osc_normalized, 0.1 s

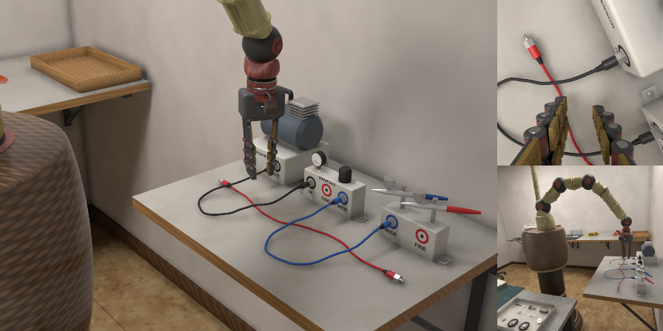R 667 -216 79, -1 0 -100, 60 -80 0, 30. Base. Camera -552 -686 686, 84 34 -42, 38 -92 0

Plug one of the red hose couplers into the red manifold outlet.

[0.021, 0.098, -0.013, 0.001, -0.005, 0.158, 0.55, 0.000, 0.000, 0.000]
